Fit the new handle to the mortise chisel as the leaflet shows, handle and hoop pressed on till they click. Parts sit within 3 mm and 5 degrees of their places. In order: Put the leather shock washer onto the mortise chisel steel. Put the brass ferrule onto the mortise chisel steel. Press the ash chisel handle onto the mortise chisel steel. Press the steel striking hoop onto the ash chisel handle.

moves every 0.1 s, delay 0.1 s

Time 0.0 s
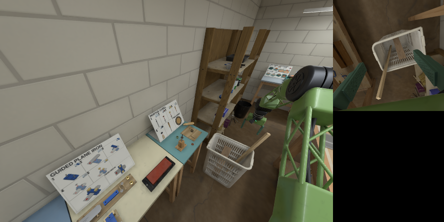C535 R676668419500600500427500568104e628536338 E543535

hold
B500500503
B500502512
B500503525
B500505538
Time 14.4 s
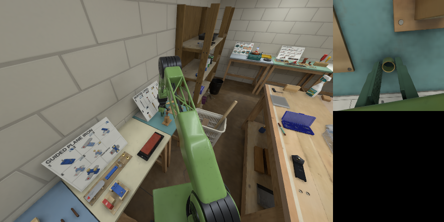C542 R491724480500600500466500406023e507563419 E491542

hold
hold
hold
hold
R500493500
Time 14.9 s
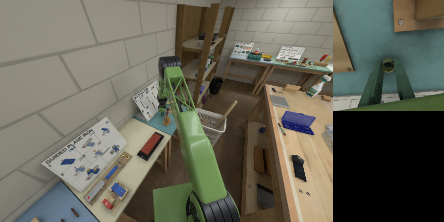C542 R491724480500600500466500406022e507563419 E491542

R501485499
R502472496500499500500
R504461492500498500500
R506452487500497500500
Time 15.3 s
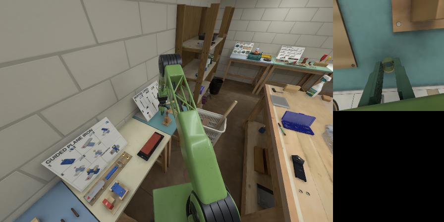C542 R492715478500600500467500406022e508554415 E491542

R508450482500495500500
R509450481499495500500
R510450480499495500500
R511451478499495500500
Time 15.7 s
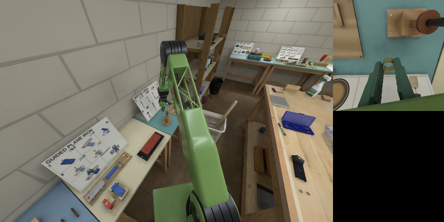C542 R495694471499600500473500404022e512535403 E491542

R513455474499495500500
R515467470500495500500
R516481468500495500500
R511495476
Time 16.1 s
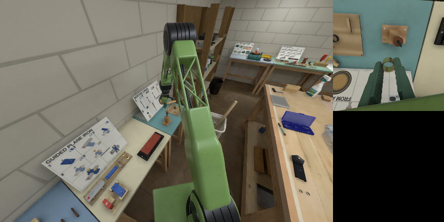C542 R500678461499600500480500402022e516522394 E491542

R506504487
R502506496499499499500
hold
hold
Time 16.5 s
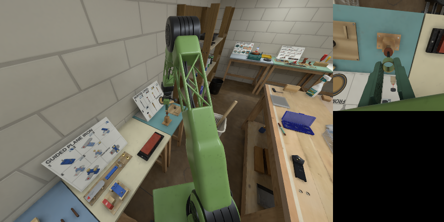C542 R504678454500600500483500401022e518519391 E491542

hold
R500507500501500501500
R500515499
R501523500501500501500
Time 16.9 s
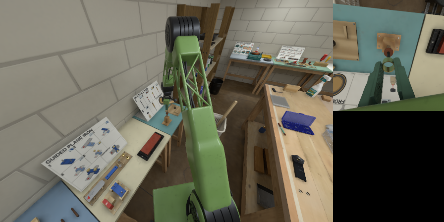C542 R504679454499600500483500401022e518519392 E491542

R500527501
R500523500
R500516500500500500526
R500507499
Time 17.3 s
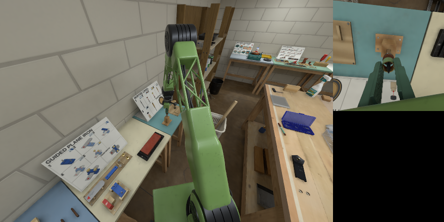C542 R504689454499600501483501401022e517525397 E491542

hold
hold
hold
hold
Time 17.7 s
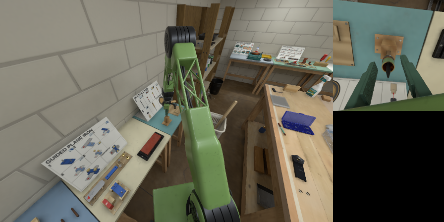C542 R504691454499600501483501401049e517527398 E491542

hold
hold
R500493500
R502486501
R514480502500497500500
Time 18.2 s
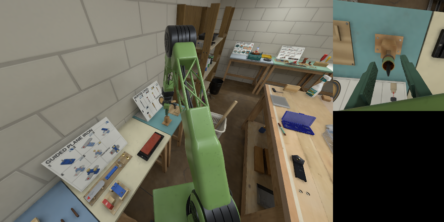C542 R504689454499600501483501401049e517526397 E491542

R525480507500493500500
R523491524500491499500
R513506542500490499500
R505517553499490499500
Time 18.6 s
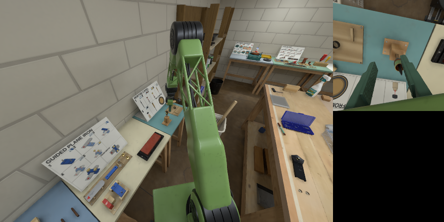C542 R512684464499600501495501400049e524526399 E491542

R503517554500490499500
R500515552501490499500
R499517553501490500500
R500518554500490500500
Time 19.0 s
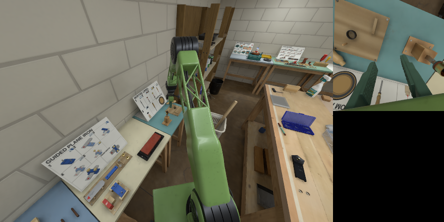C542 R513690484500600500508500400049e524537408 E491542

R501517554500490500500
R500517553501490499500
R501517553501491499500
R500517554501491500500
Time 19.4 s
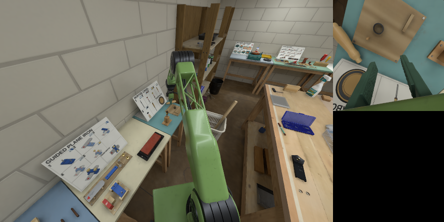C542 R513698510501600499525499403049e524561422 E491542

R501518554501490500500
R500517550501491500500
R500516544501492499500
R500515528501495499500
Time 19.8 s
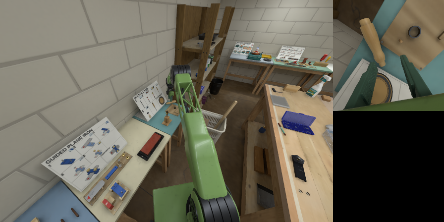C542 R513704528501600499536499407049e525578429 E491542

R500514513
R499508503
hold
hold
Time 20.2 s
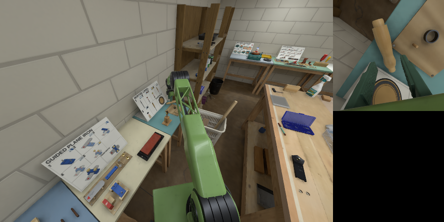C542 R513709534502600500539499408049e525590433 E491542

R500499500
R500501501
R500506501
R500513501501499501500
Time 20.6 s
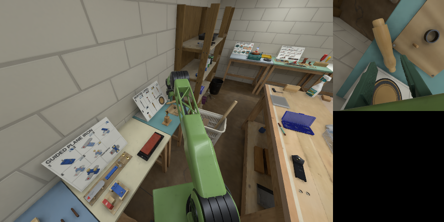C542 R513710534502600500539500408049e525591434 E491542

R500523501
R501528501500500500500
R500525500
R500516500
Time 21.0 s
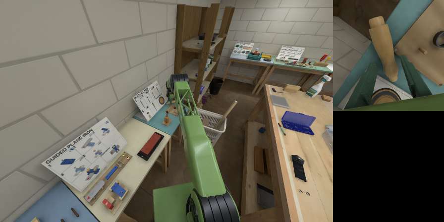C542 R514720534501600500539500408049e525598435 E491542

R500506500
hold
hold
R500499500500500500460
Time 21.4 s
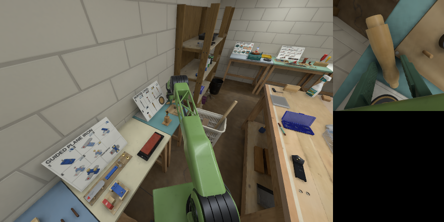C542 R513722534501600501539500408049e525599436 E491542

R500500500500500500460
R500501500500500500460
R500500500
hold
R500500500500500500460
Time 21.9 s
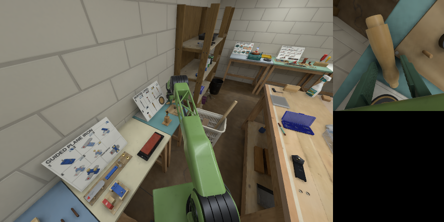C542 R513722534501600501539500408044e525599436 E491542

R500500500500500500469
hold
hold
hold
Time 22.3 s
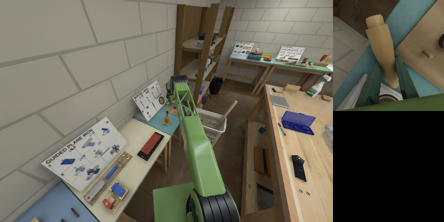C542 R513722534501600501539500408028e525599436 E491542

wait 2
R500494500
R500486499501499500500
R500477493503498497500
R500474487506497494500
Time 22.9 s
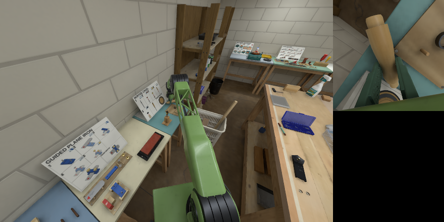C542 R514717533503600503540501409028e524593434 E491542

R499475480509495491500
R500479475511494489500
R500482474511494488500
R499483475511494489500
